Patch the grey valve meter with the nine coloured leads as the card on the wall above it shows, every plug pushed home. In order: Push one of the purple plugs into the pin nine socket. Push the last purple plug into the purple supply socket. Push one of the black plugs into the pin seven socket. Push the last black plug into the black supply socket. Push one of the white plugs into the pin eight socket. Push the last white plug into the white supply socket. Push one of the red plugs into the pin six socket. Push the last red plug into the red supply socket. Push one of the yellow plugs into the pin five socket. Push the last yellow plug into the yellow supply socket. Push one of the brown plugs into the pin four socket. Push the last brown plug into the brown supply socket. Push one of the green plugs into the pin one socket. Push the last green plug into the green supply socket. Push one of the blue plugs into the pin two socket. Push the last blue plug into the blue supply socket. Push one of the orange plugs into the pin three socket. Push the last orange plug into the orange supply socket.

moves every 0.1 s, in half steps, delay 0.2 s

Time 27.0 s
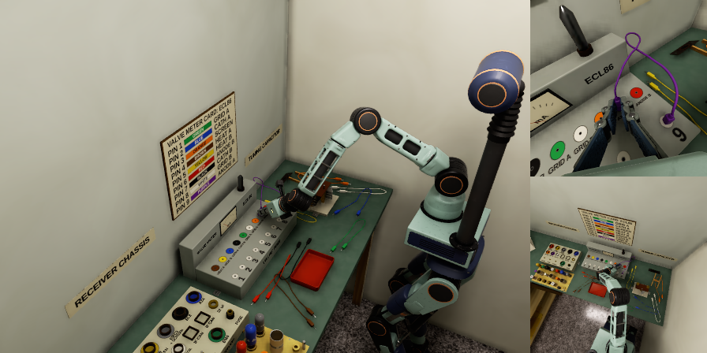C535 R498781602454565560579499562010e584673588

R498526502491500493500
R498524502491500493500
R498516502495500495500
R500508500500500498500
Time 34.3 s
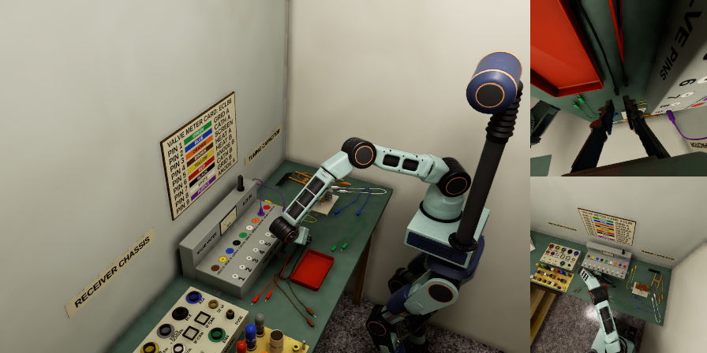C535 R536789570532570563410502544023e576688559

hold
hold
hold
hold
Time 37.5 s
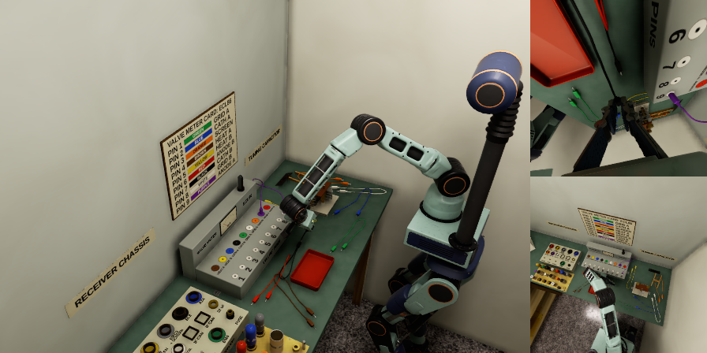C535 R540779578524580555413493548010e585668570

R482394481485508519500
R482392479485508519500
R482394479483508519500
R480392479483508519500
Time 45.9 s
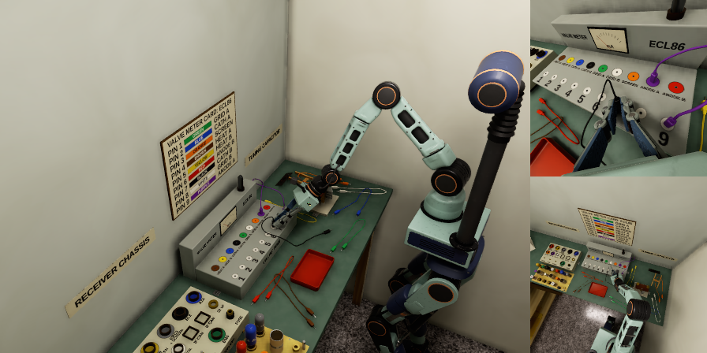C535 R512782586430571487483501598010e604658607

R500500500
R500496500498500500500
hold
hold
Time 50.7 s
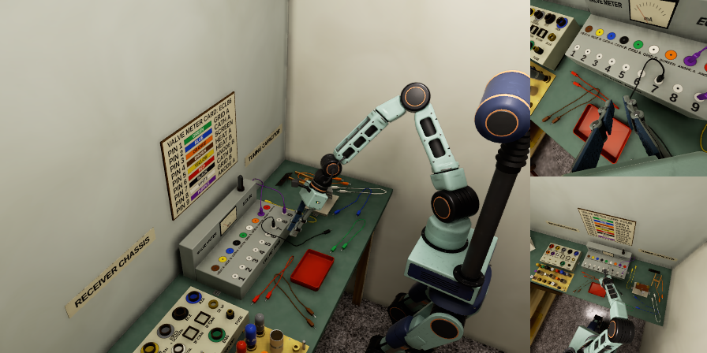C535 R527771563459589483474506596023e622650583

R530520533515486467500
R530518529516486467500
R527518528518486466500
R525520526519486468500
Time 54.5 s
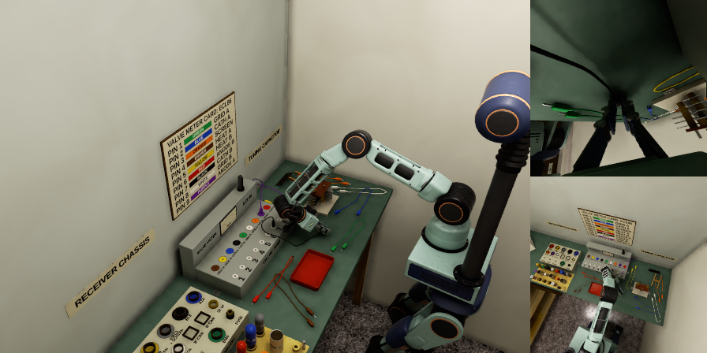C535 R560800595561570536450499586011e578687573

hold
hold
hold
R501482496497502505500
R497456492497502509500
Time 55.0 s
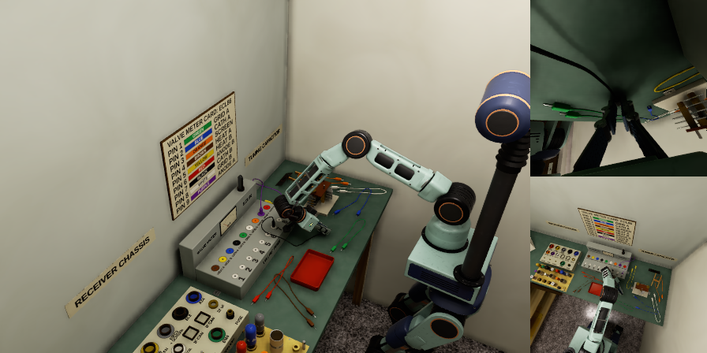C535 R560800595561570536450499586010e578687573

R485428486497502519500
R471420473495502527500
R459418461492504534500
R451428454492504534500
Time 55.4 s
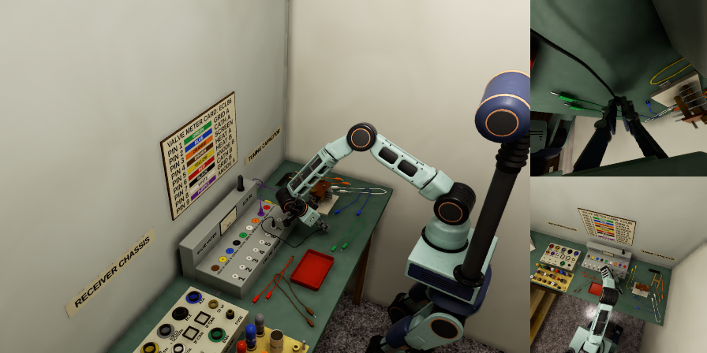C535 R559792594556575535451497587010e582677573

R446434448492504534500
R442438445490506536500
R442444447490506534500
R440444446490504534500
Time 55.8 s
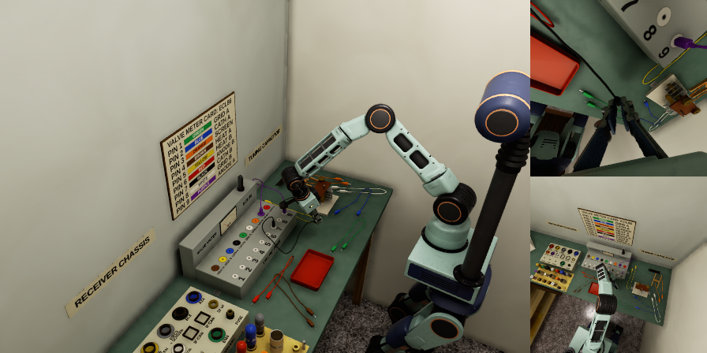C535 R549775584535589529454489588010e594659569

R437446444488504535500e536458471
R436450446488506535500e531462466
R430454449488506535500e525468467
R425456454488504535500e522476474
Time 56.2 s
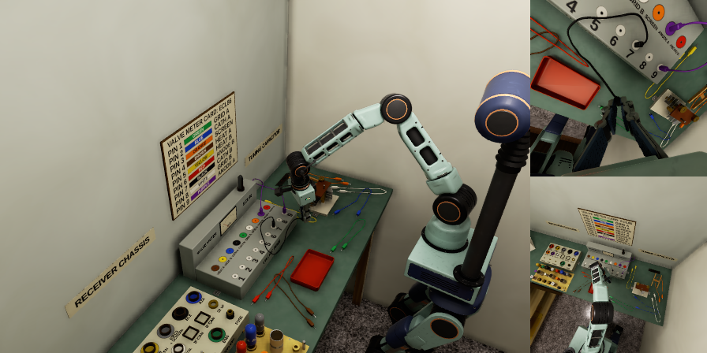C535 R536763572512597521461485591010e602649564

R420460461486504535500e515486483
R415466468484506533500e507492491
R411474477484506533500
R406484486485504533500
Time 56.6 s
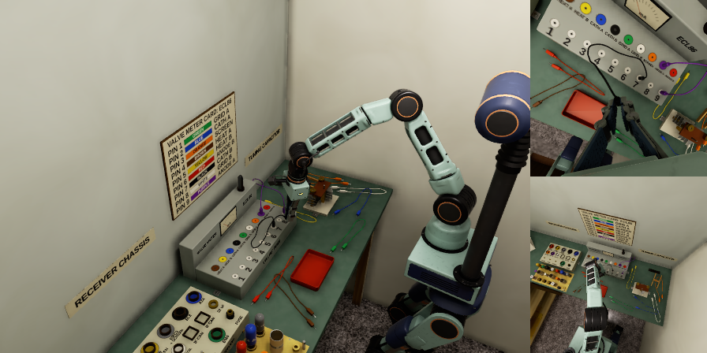C535 R520754562487598512469484594010e606644558

R402494497484504535500
R402506507482504536500
R407520514482504534500
R409536516482504534500
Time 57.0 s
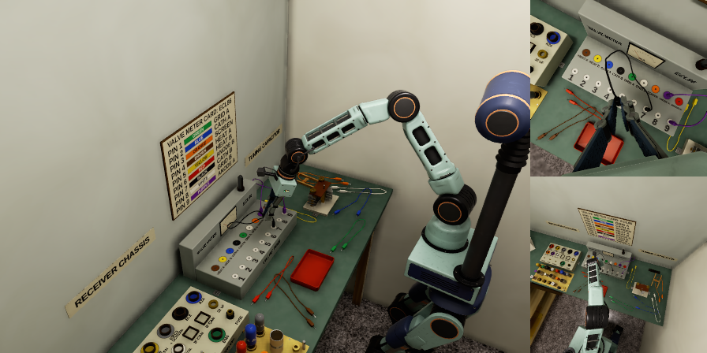C535 R499750559464593502476488596010e604646561

R425560513482504534500
R443578510482504534500
R471584507484504527500
R489578504487502520500
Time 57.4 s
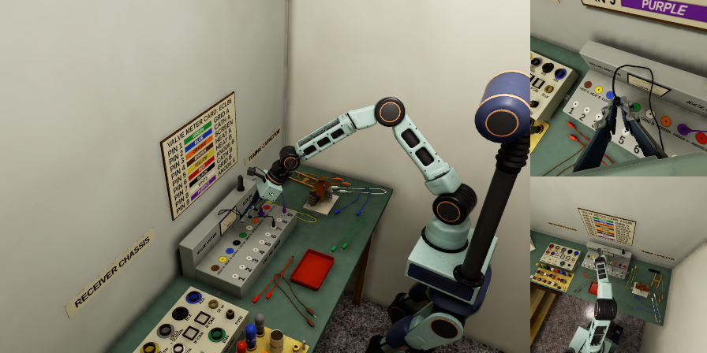C535 R481757562443582492480496598010e597657571

R500558500492500512500
R502538500497500505500
R502520500
R502510500
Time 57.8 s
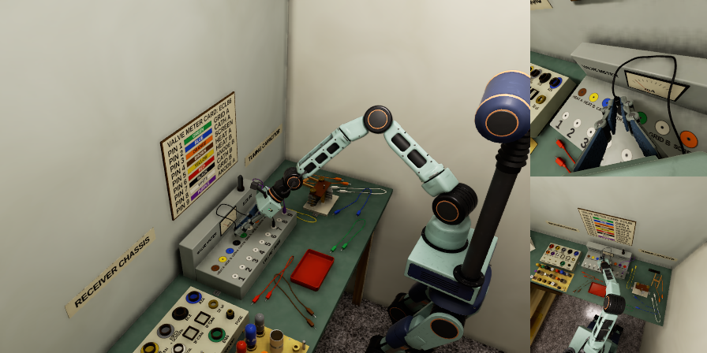C535 R476773563430570486482502598010e593669581

R500504500
hold
hold
hold
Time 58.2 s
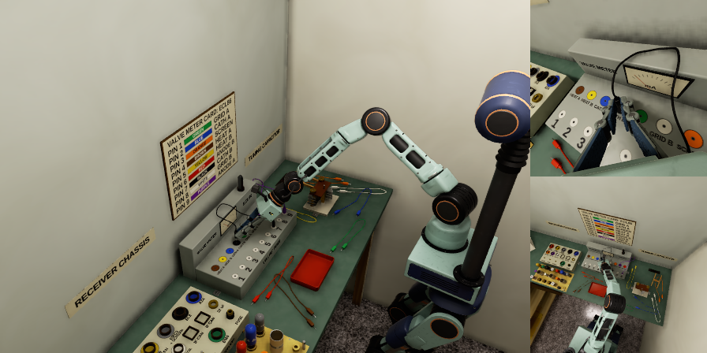C535 R476775563430570486482502598010e592670580

hold
R502506500
R504514499
R502516500
R500514500
R500512500
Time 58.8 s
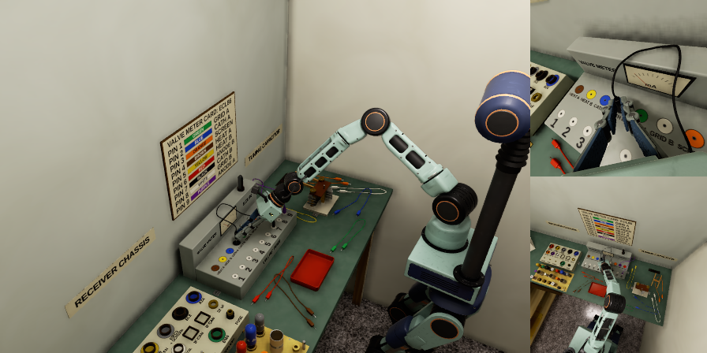C535 R477777563431571486482502598010e592670580

R500512500
R500510500
R500510500
hold
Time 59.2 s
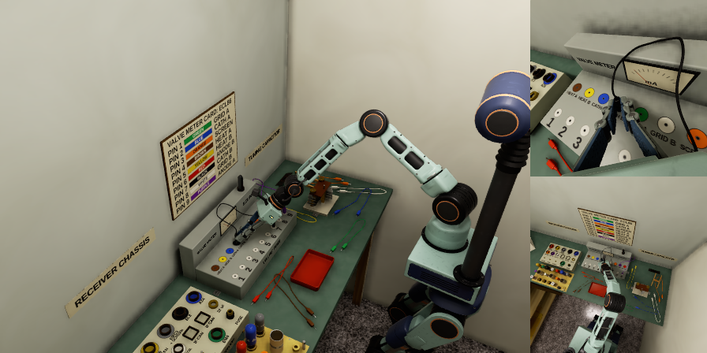C535 R477779563430570486482502598010e591672581

hold
R500516500
R500524500
R500530500
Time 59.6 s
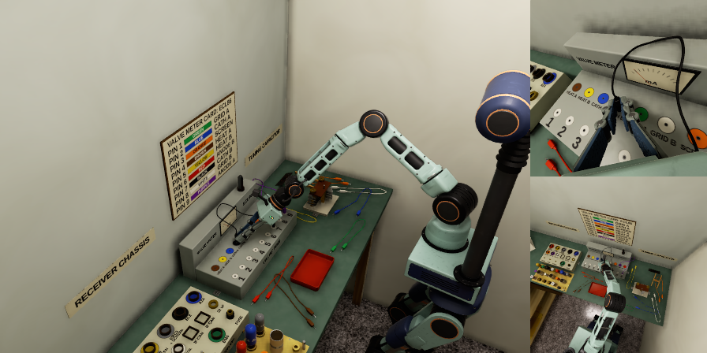C535 R477780563430570486482502598010e591673581

R500534500
R500536500
hold
R500528500501500492500
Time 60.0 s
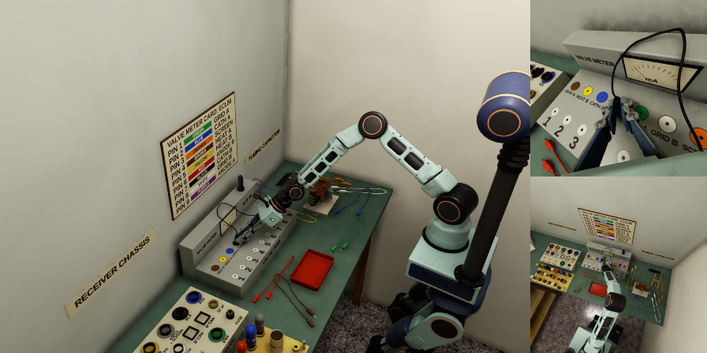C535 R477782563429569486482502598011e590674581

R498528500500500490500
R498526500502500487500
hold
R500516500499500494500
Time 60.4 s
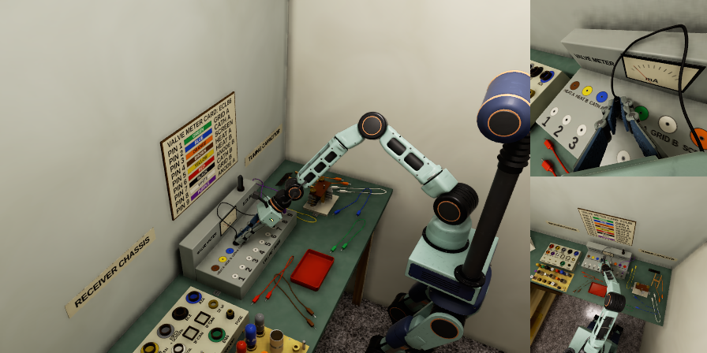C535 R477782563430570486482502598010e590674581

R500508500498500498500
R502502500500500500500
R502498500500500500500
R502496500
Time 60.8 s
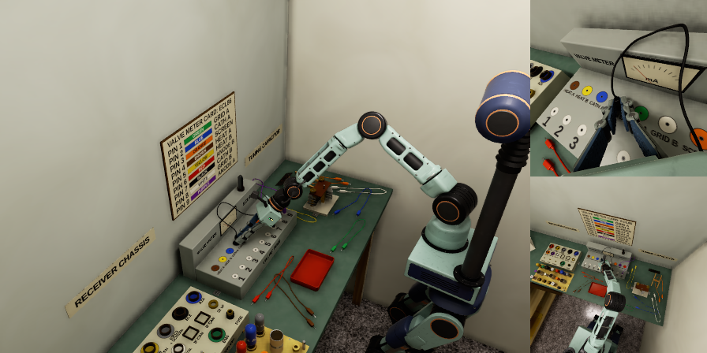C535 R477782563431571486482502598010e590674581

hold
hold
R502496500500500500512
hold
hold
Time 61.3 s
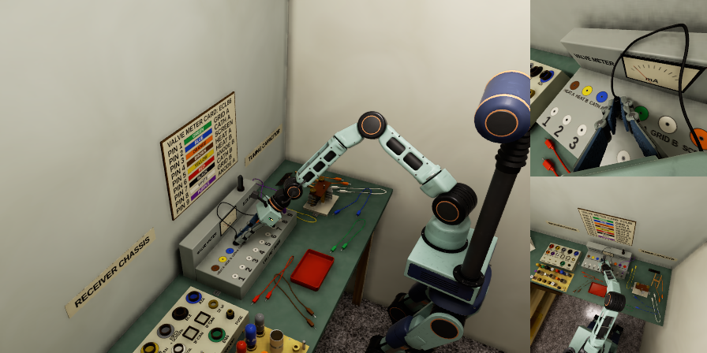C535 R477782563431571486482502598010e590673581

hold
R506486501
R519460505
R530440509506496501500
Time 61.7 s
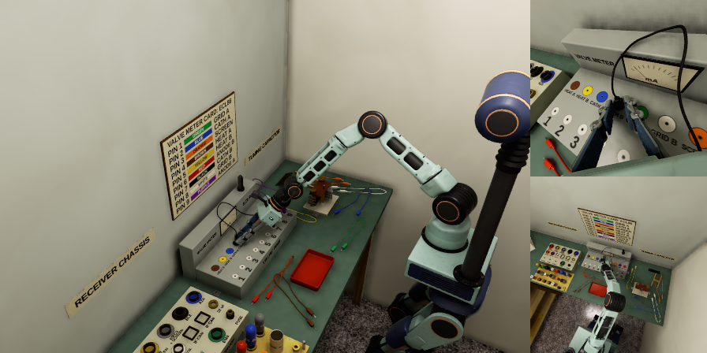C535 R477781563431571486482502598023e591672581

R537436512518490499500
R539440513530484497500
R542448519534480496500
R545456527534480496500
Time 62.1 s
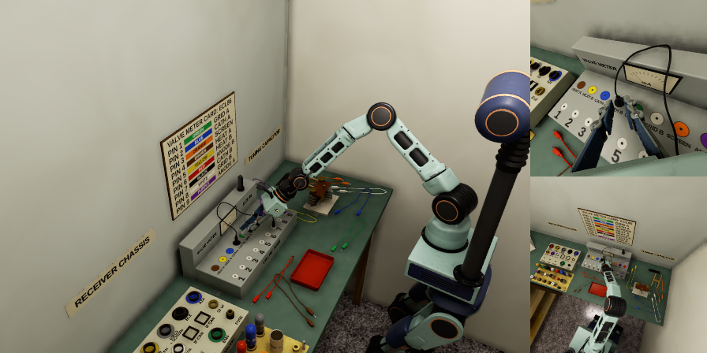C535 R483770565431572488479496598023e597663579

R548462532534478496500
R553468535533478494500
R553476537532478494500
R554482541532478494500
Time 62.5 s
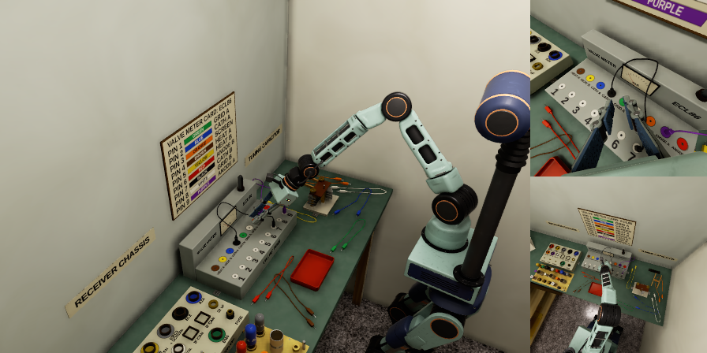C535 R493760570435576497464473589023e606651572

R554486543531478493500
R554492543531478493500
R555496547531478493500
R557498549531478493500
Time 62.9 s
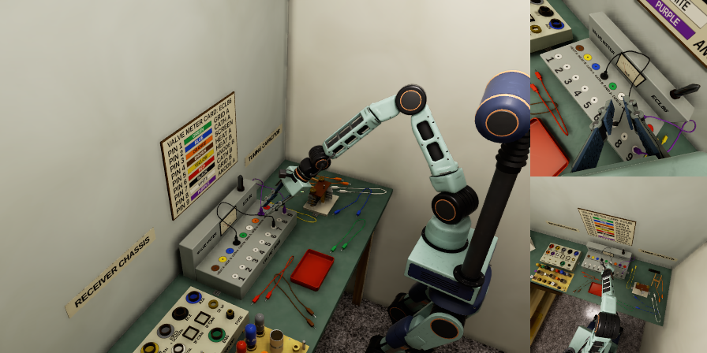C535 R506755580438579506447454571023e617643569

R557500549531476491500
R555502549531476491500
R558504551529476491500
R558504551529476491500
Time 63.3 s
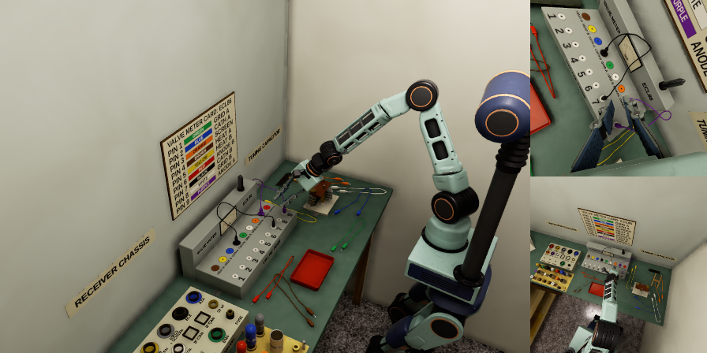C535 R519755590442580513433443548023e624639568

R558502553529474491500
R560502552529474491500
R563504556527474491500
R560504554527474491500
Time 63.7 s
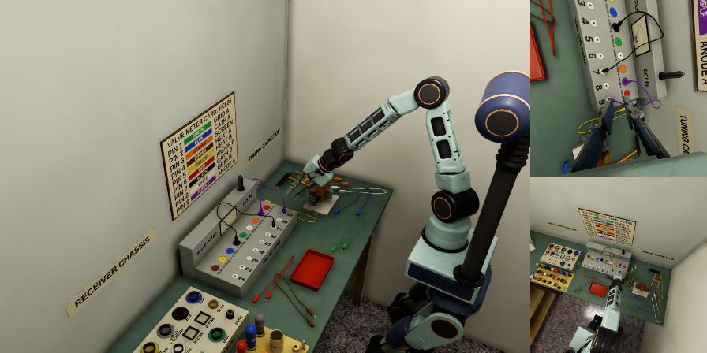C535 R531756601444580520423440522023e631637567

R565504558527474491500
R563502556527474491500
R565504560527474489500
R568504561527472491500
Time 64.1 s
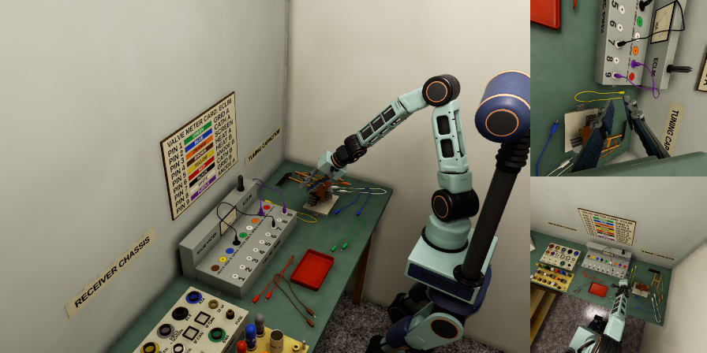C535 R543756611444579525418443497023e636636567

R570504561525472492500e532502511
R570502563525470492500
R573504566523472492500
R575506566523470492500
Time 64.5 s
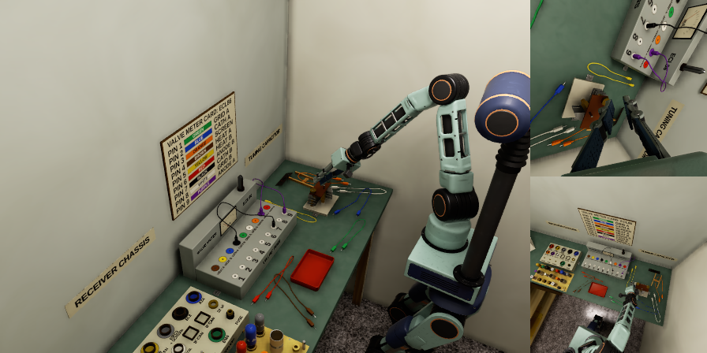C535 R560757626444578529418454466023e644636569

R575506568525470492500
R577510570525470494500
R577518570523470494500
R575530570523470494500
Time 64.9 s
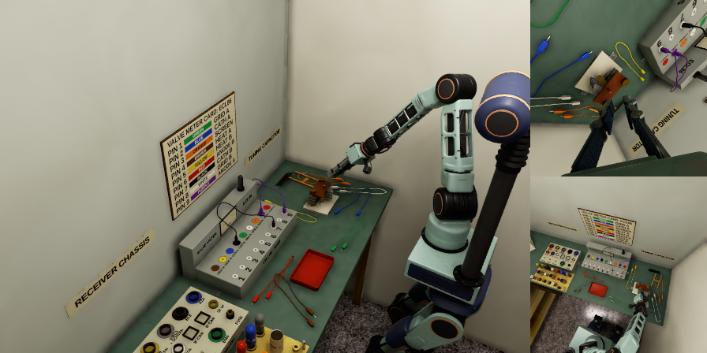C535 R577758640442576530426467441023e650638574

R573544566523470494500e549544562
R565560560522470496500
R558576551524470496500
R543588539524472496500
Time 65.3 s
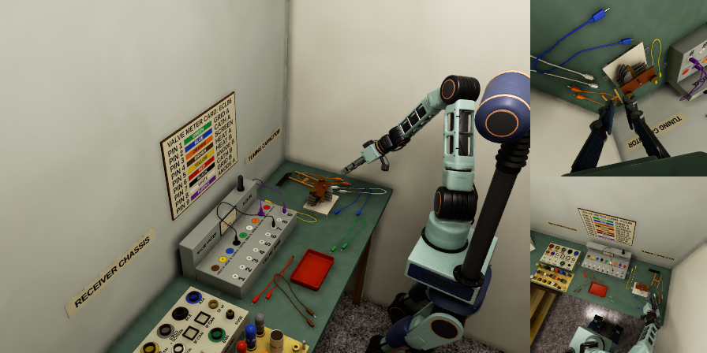C535 R591765653440574529439480423023e657644583

R527590526522474498500
R515578514516480499500
R507558507510488498500
R505536503
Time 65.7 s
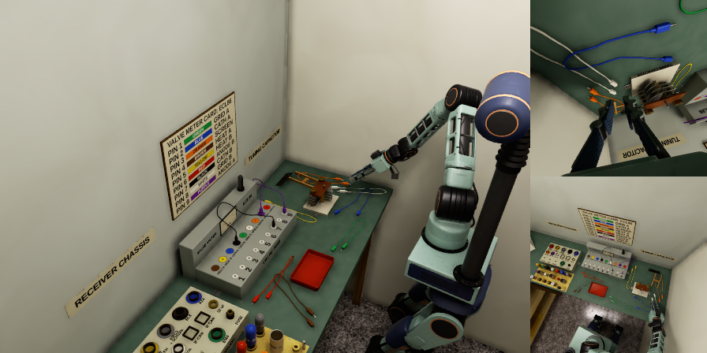C535 R601783661435571526458495409023e668660599

R502514502
R500502500502500500500
hold
hold
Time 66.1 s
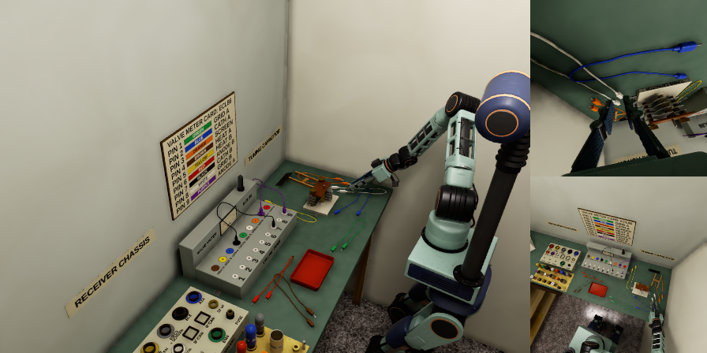C535 R602792662434571526463499407023e672668604

hold
R479504510500490500500
R458512517500480498500
R452528516500478498500
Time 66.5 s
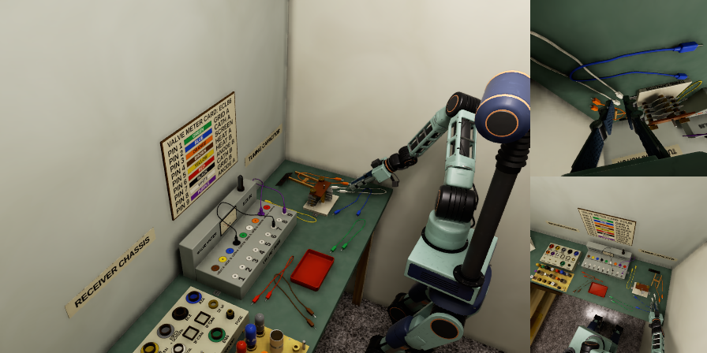C535 R602791662434570526463500407023e672668603

R464538512500484500500
R481536507500492500500
R494526503
R500512500500500500500
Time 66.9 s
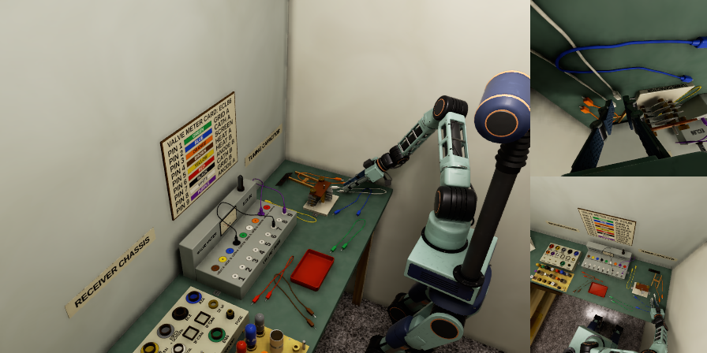C535 R594797666431571517476500403023e663674609

hold
hold
R500502500500500500477
hold
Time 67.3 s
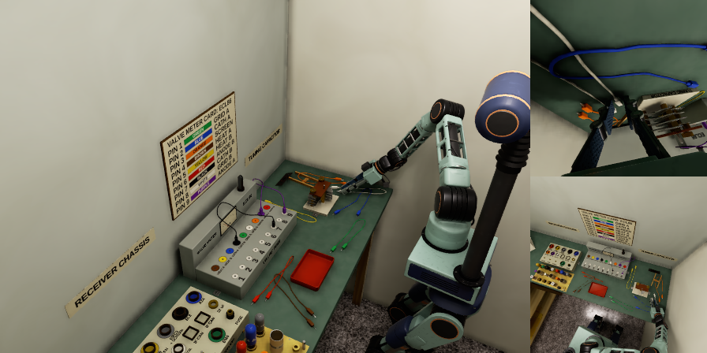C535 R593800666431571515478500402023e663678611

hold
hold
R500500500
hold
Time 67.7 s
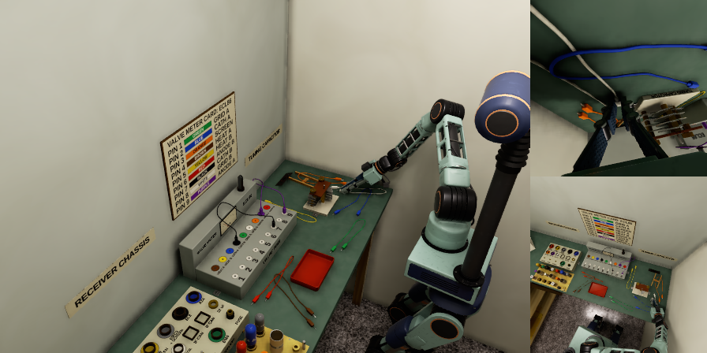C535 R593800666431571516478500403011e663678611

hold
hold
Re492498499
Re467492500
R500502500e445488499
